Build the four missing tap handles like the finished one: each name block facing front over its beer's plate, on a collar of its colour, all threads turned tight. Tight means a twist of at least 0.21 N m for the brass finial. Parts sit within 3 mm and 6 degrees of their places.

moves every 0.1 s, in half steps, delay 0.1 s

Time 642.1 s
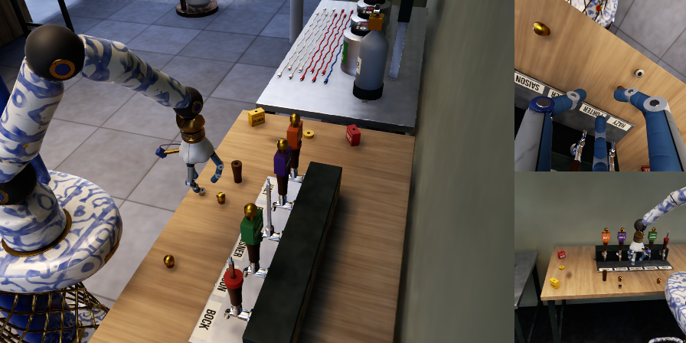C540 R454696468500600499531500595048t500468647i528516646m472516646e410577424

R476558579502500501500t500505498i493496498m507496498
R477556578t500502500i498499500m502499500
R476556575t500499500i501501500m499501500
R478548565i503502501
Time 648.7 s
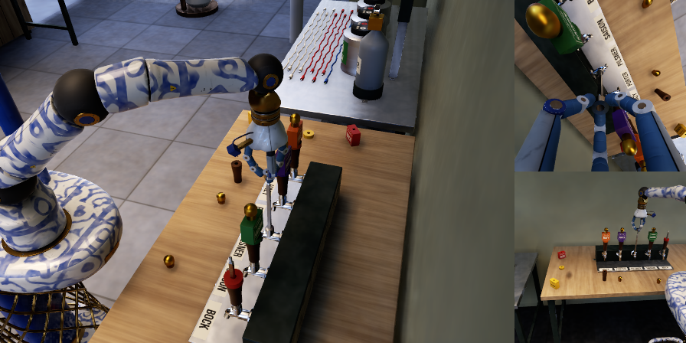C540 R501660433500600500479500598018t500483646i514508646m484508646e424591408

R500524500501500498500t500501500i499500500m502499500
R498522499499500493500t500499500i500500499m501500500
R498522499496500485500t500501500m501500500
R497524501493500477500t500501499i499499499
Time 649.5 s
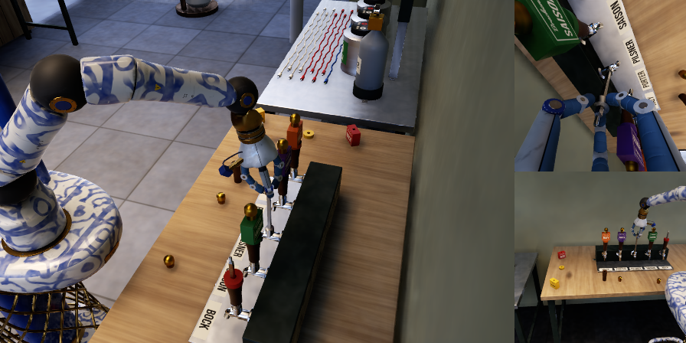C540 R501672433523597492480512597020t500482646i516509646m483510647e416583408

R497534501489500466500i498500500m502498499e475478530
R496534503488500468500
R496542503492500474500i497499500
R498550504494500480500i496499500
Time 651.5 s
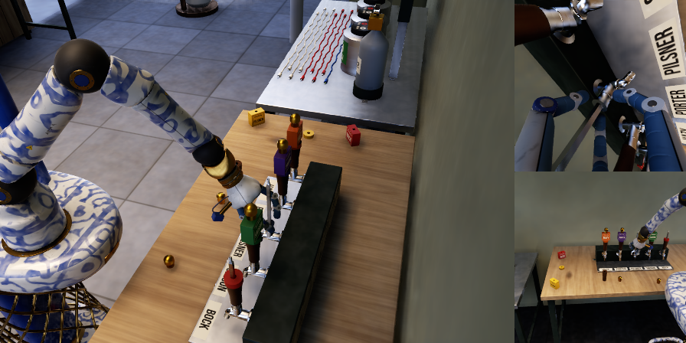C540 R500701433554583483487528595040t500472646i525515647m476514646e419585426

hold
R497498501t500496500i503501500m497502500
R482488505501500503500t500493500i506503500m493504500
R464476512502500505500
R442466519505500513500
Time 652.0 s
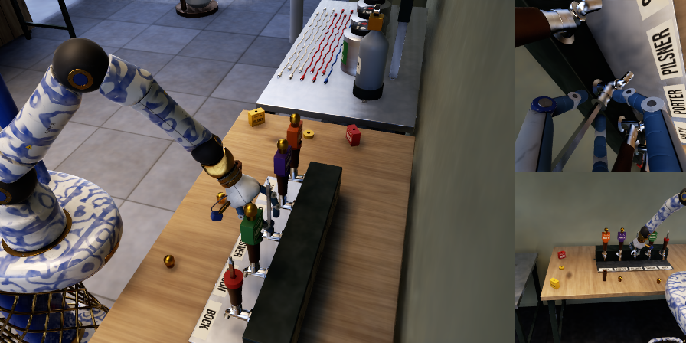C540 R498699434552583483487527595048t500468646i527516647m473516646e416582426

R429462524509500524500
R432470523510500531500i501501500
R440480525510500536500
R448488540513504537500
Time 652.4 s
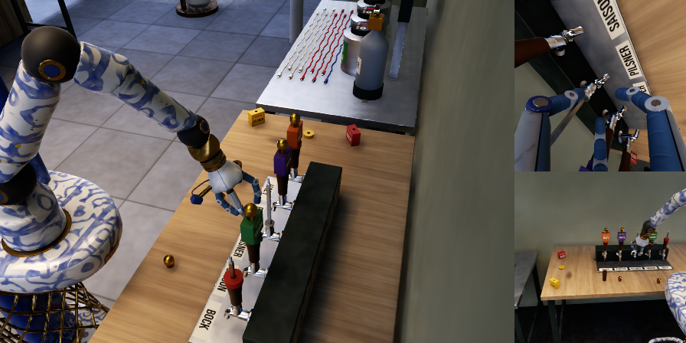C540 R485693438540591487484521596053t500466646i530517647m470518646e410577420

R454494560515510534500
R471504581513514524500
R487514598510518516500
R497520605507522512500
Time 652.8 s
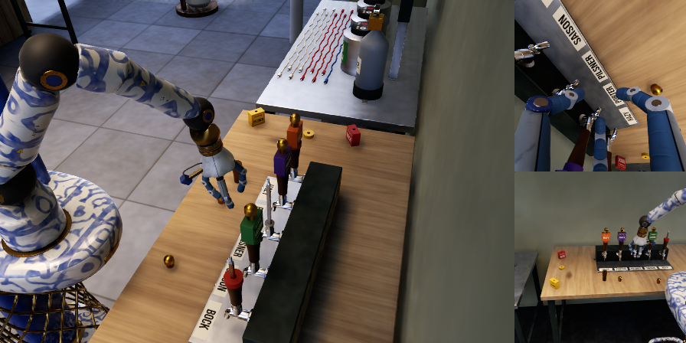C540 R475692451518598494487508599054t500466646i530518647m470518646e412579417

R501522606506524510500
R502520605507524508500
R500520604507522508500
R501520602506522507500
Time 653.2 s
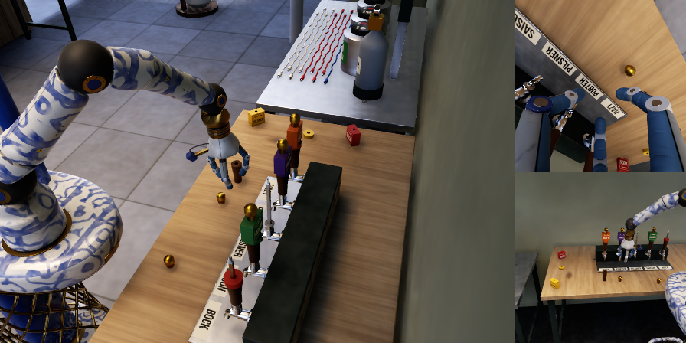C540 R474696474509599496505503600054t500466646i530518647m470518646e421587429

R501520602506522507500e529552556
R501518602506522507500
R501518596506520507500
R500514575505516504500
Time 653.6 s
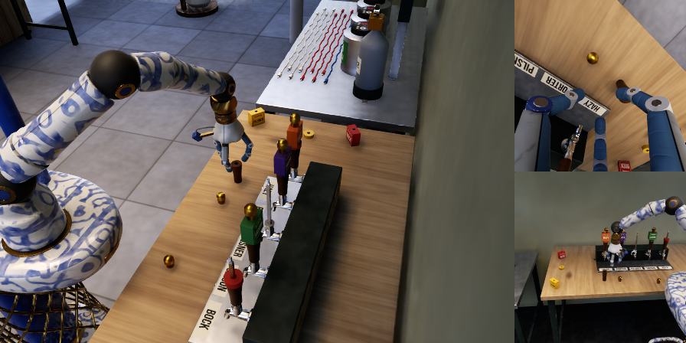C540 R474701497503600498522501598054t500466646i530518647m470518646e428599442

R500510551503512504500
R500506524
R501502507
R500498500501500498500
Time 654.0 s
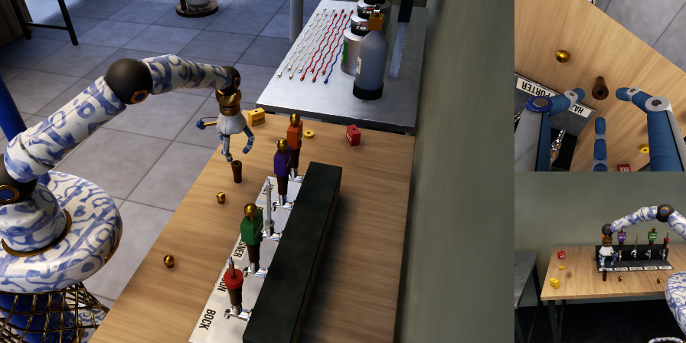C540 R474703510499600500531500595054t500466646i530518647m470518646e429607451

hold
hold
hold
R504518500i499499499
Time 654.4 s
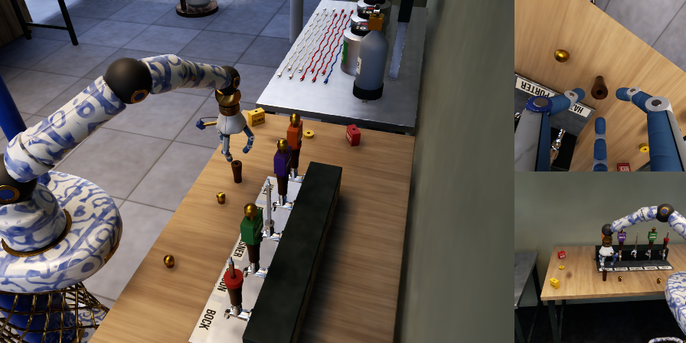C540 R474703510500600500531500595054t500466646i530518647m470518646e429607451

R507538499t500503499i494497498m505497499
R506548501t500501500i498499500m501499500
R502550501i498499500m502499500
R500540500t500503500i496498499m504498499
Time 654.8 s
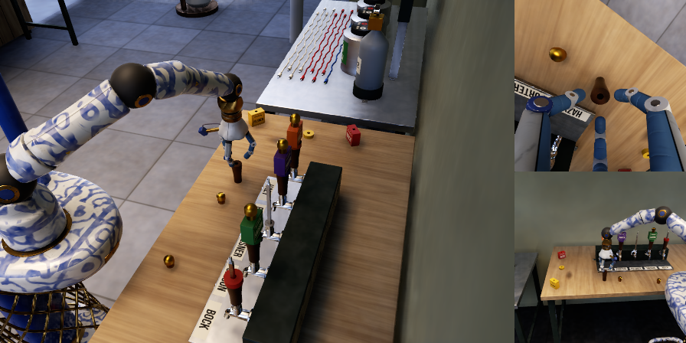C540 R475710510500600500531500595048t500467646i527516646m472516646e431611452

R501526498t500500501i500499500m501500500
R500512500t500503499i496497499m505497499
Rt500500501i502501501m499501501
hold
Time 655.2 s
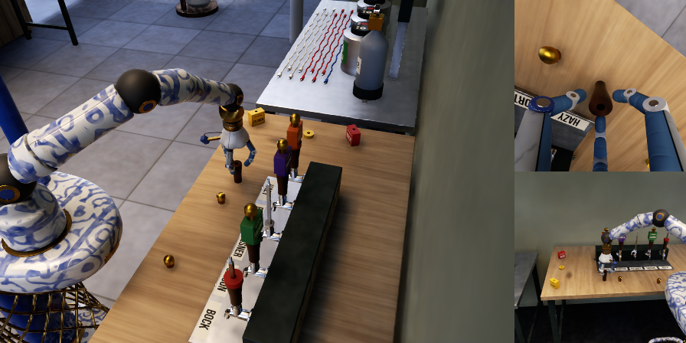C540 R476717510500600500531500595045t500468646i526514646m474515646e432615453

Rt500499501
Rt500502500i499499501m501499501
Rt500506499i496498500m504497500
Rt500506500i496498500
Rt500505500i495498500m505497500
Rt500504500i496498500m505497500
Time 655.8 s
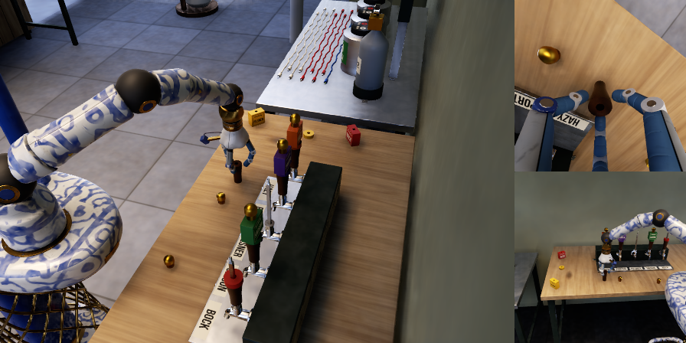C540 R476717510500600500531500595039t500473646i524514647m476514647e432614453

Rt500505500i496498500
Rt500505500i496497500m505497500
Rt500499500i500499500m502499500
Rt500503499i496497498m505497498
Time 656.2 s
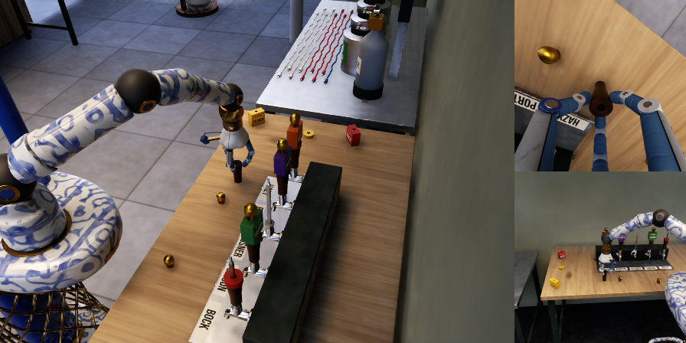C540 R476717510500600500531500595030t500477647i521512647m480511647e432614453

Rt500506497i491495496m509495496
R498496499t500510496i488494494m511494494
R499480497i489494495
R503458495
